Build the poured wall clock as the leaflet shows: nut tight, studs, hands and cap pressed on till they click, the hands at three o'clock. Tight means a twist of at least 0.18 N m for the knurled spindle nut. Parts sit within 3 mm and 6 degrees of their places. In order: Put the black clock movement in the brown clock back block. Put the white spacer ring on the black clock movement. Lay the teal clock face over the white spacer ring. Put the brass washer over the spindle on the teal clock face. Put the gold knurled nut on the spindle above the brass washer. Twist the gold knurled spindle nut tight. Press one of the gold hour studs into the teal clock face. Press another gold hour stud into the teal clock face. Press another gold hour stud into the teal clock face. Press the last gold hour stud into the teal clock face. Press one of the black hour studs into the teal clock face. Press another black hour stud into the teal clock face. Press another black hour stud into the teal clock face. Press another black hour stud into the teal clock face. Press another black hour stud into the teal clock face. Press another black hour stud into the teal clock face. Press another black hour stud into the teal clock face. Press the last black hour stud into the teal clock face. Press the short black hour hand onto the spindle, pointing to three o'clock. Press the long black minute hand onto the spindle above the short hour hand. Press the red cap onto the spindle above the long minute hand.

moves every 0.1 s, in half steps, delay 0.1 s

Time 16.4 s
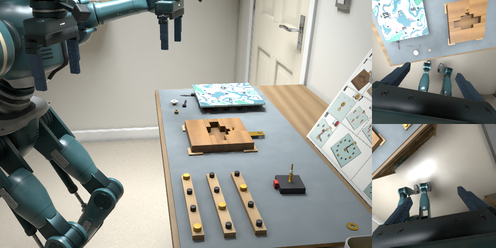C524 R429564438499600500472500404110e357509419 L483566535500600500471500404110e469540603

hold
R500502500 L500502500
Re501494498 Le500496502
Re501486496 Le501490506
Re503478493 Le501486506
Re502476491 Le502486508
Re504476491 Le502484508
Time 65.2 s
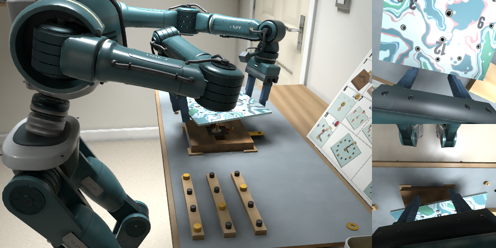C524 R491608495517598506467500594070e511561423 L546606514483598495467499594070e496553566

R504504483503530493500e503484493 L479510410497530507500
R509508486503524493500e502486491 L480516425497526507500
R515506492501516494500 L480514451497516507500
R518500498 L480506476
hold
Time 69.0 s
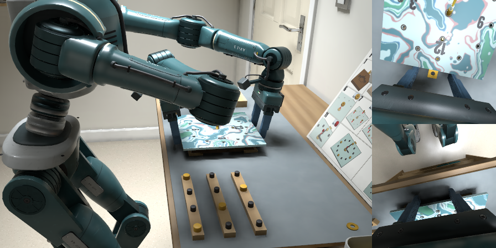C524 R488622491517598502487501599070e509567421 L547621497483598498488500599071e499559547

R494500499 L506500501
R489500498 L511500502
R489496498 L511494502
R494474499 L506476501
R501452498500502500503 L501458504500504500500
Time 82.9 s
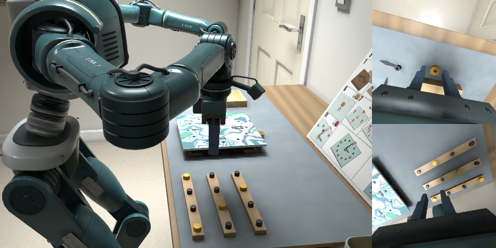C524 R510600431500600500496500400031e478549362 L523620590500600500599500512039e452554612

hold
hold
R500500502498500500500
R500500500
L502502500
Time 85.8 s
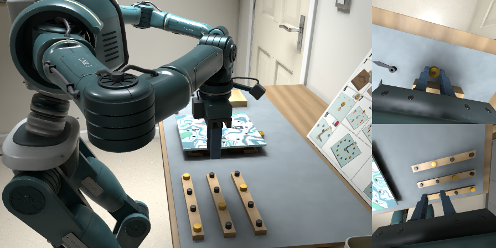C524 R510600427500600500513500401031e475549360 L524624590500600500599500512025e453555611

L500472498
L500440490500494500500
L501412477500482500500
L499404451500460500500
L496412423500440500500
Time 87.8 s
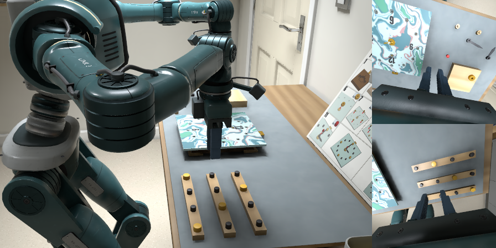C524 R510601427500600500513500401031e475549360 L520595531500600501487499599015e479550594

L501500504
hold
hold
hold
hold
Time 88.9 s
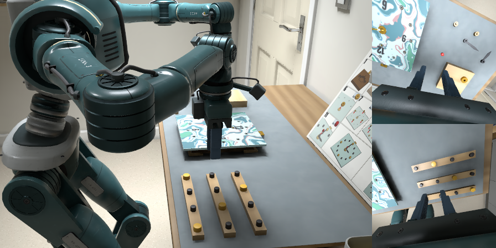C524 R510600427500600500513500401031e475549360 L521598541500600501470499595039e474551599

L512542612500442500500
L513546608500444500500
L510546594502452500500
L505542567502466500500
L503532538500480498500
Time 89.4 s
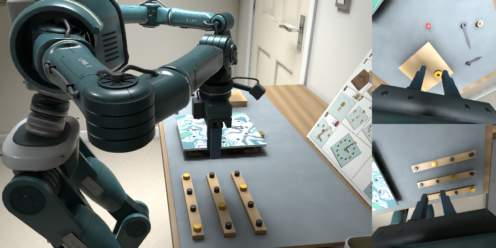C524 R510600427500600500513500401031e475549360 L525610570499600500427499568039e460554608

L502516518
hold
hold
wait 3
L502502500
L504506501
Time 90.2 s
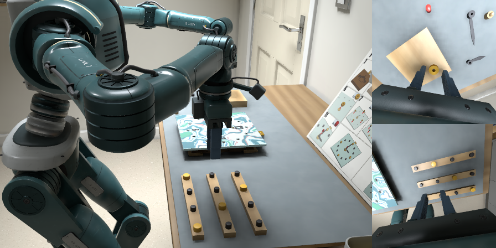C524 R510600427500600500513500401031e475549360 L525615575500600500421500561039e458555609

L502510501
L500510500
L500510500
L500512500
L500512500
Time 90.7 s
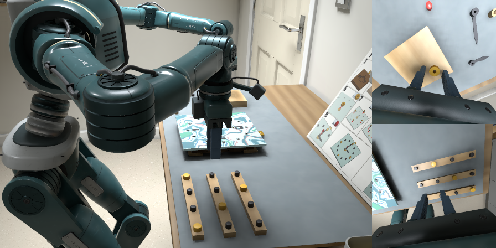C524 R510600427500600500513500401031e475549360 L526617575500600500421500561039e458556609

L500512500
L500512500
L500500500
hold
hold
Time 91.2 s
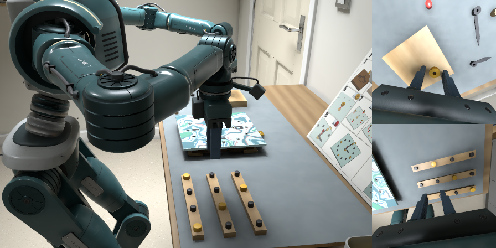C524 R510600427500600500513500401031e475549360 L526618575500600500421500561039e458557609

hold
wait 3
L500498500502500500480
hold
hold
hold
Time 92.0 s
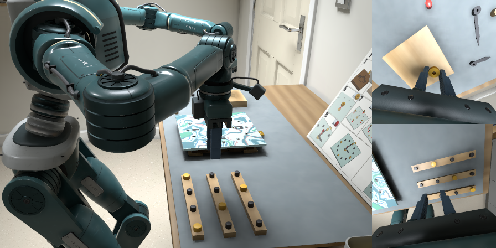C524 R510600427500600500513500401031e475549360 L526618575500600501421500561025e458557609

L500498500
L500488500
L499478496498500500493
L497470472500498500504
L494468442500494500500
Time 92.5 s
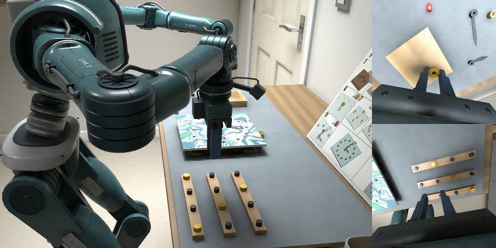C524 R510600427500600500513500401031e475549360 L525615574500600500421500561024e458556609

L492472415500492502500
L491476401500490502500
L492480395500490500500
L491482393500490500500
L491486393498490500500
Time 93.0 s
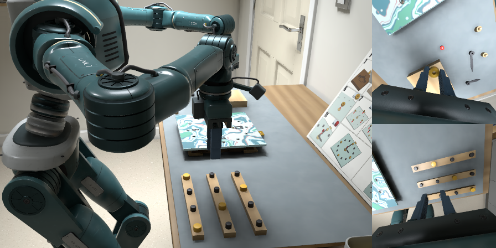C524 R510600427500600500513500401031e475549360 L523608549500600501416500555024e468556603

L489486394498490500500e556498450
L489488394500490500500
L489490394500490500500
L491492393500490500500
L491494393498490499500
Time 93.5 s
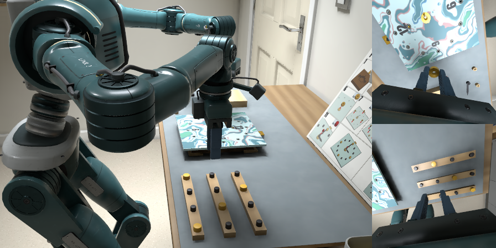C524 R510600427500600500513500401031e475549360 L520605518499600501411499545024e486557584

L491498393498492499500
L491500399500492500500
L492506422500492500500
L495512446
L498510474
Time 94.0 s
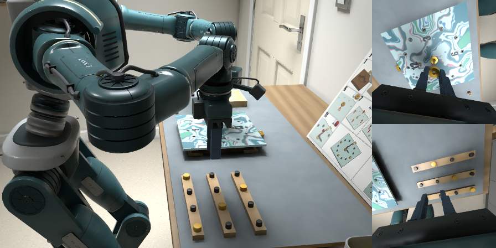C524 R510600427500600500513500401031e475549360 L518605495500600501408499539024e494559568

L498504492500498500500
hold
hold
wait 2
L499502502
L499508502
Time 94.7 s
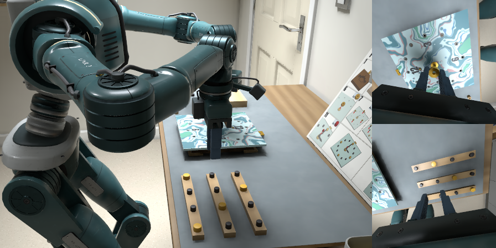C524 R510600427500600500513500401031e475549360 L517606493500600500408500538024e495560565

L498512500
L500510500
L500510500
L500512500
L500512500
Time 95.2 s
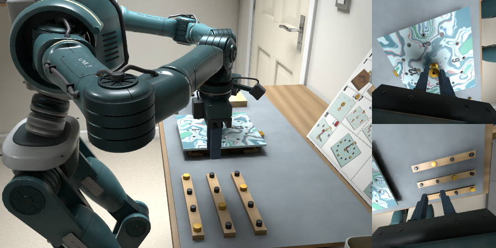C524 R510600427500600500513500401031e475549360 L517609493500600501408500538024e495561565

L500510500
L500512500
L500512500
L500512500
L500510500
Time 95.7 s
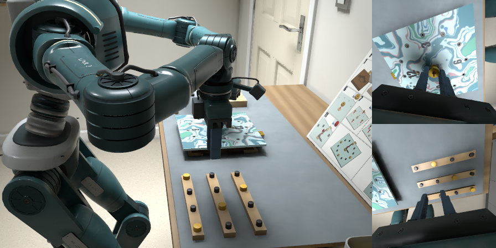C524 R510600427500600500513500401031e475549360 L517612493500600500408500538024e494562565

L500510500
L500500500
hold
hold
hold
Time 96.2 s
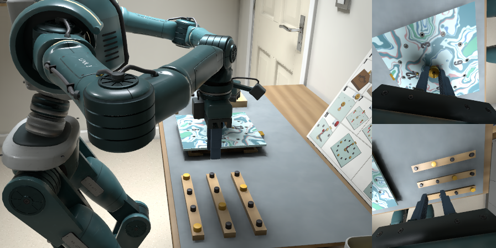C524 R510600427500600500513500401031e475549360 L517613493500600500408500538023e494563565

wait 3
L500500500
L500502500
L500504500
L500506500
L500506500
L500504500
L500504500
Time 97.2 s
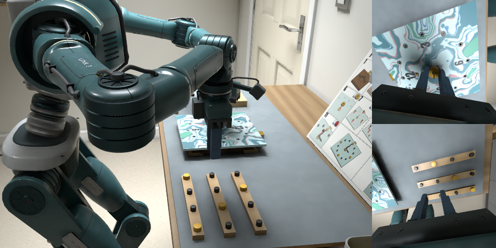C524 R510600427500600500513500401031e475549360 L517614494500600500408500538024e494564565

L500506500
hold
L500504500
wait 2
L501504498
L500504498
L498504499
hold
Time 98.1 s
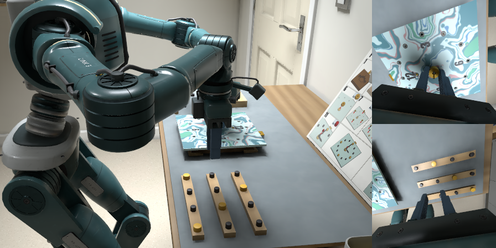C524 R510600427500600500513500401031e475549360 L517614494500600500408500538023e494564565

L498504500
hold
L499504502
hold
L502504501
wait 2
L502506500
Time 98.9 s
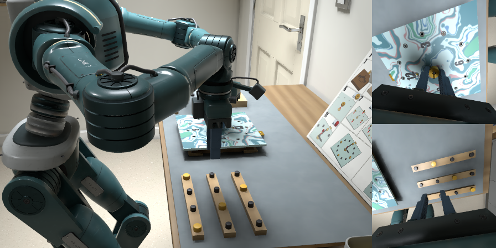C524 R510600427500600500513500401031e475549360 L517614494500600500408500538023e494564566

L503504497
L501504498
L501504496
hold
L499504494
L497504495
L495504495
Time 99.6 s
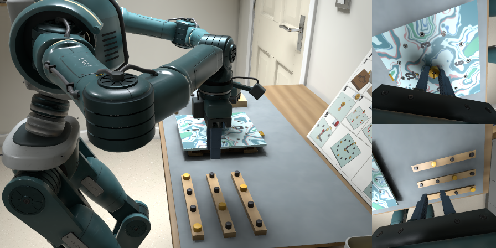C524 R510600427500600500513500401031e475549360 L517614493500600501408500538023e494564565

L493504497
hold
L494504499
L492504502
hold
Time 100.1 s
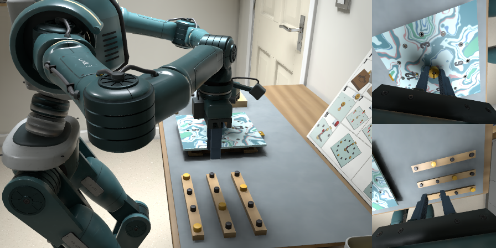C524 R510600427500600500513500401031e475549360 L517614493501600500408500538023e494564565

L495504505
hold
L497506505
L499506502
L500506502
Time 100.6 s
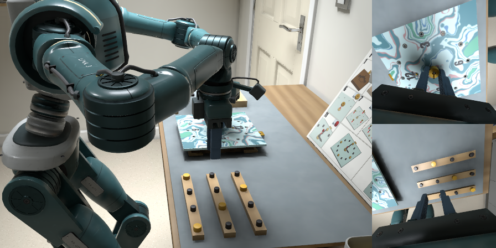C524 R510600427500600500513500401031e475549360 L517614494500600500408500538023e494564566

L502506501
L502504500
hold
L500504502
L503504503
L502504501
L502504501
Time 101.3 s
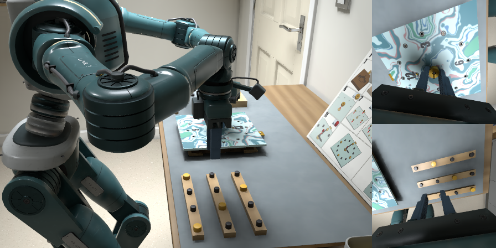C524 R510600427500600500513500401031e475549360 L517614494500600500408500538023e494564566

L505504503
hold
L506504501
L508504500
hold
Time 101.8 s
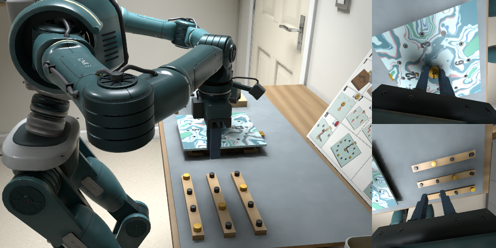C524 R510600427500600500513500401031e475549360 L518614494499600500408499539023e494564565

L508504498
hold
L503504497
L501504498
L500504500500500500500
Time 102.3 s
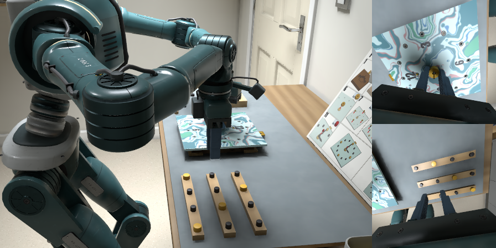C524 R510600427500600500513500401031e475549360 L518614493500600500408499538023e494564565

L500500500
L498498500
L498496500
L499498502
L500500500
L500504500
L500506500
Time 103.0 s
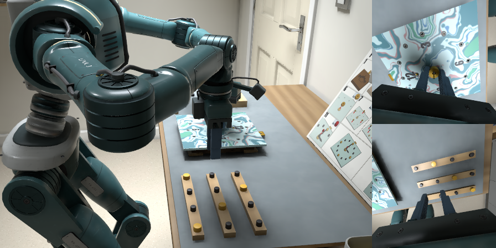C524 R510600427500600500513500401031e475549360 L517614494499600500408499538023e494564565

L498508500
hold
L495506497
L490506494
hold
L489504496
L487504497
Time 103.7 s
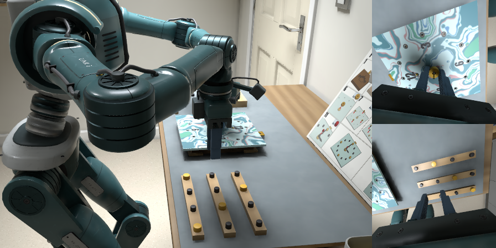C524 R510600427500600500513500401031e475549360 L517614493500600501408500538023e494564565

L500500500500500500500
hold
hold
hold
hold
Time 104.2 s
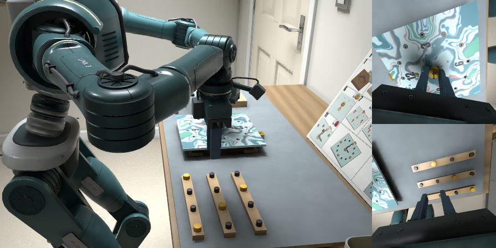C524 R510600427500600500513500401031e475549360 L517614493500600501408500538023e494564565

L500500500500502500490
L500500500500528500500
L500502500500566500500
L500504500500590502500
L500504500500596502500
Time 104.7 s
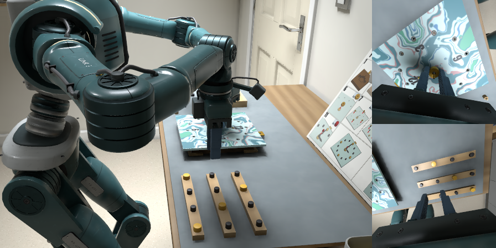C524 R510600427500600500513500401031e475549360 L517614493500600500425500566023e494563565

L500506500500596500500
L500504500500594500500
L500504500500594502500
L500504498500596502500
L500504498500596502500
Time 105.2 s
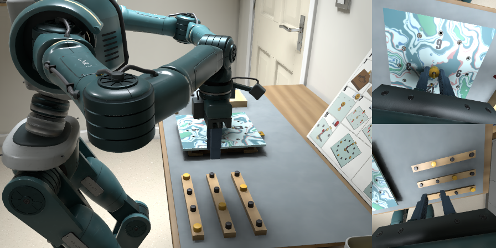C524 R510600427500600500513500401031e475549360 L517614493500600500504500600023e495560566

L500504498500596502500
L500504498500596502500
L500502498500596502500
L500502498500596502500
L500504498500596502500
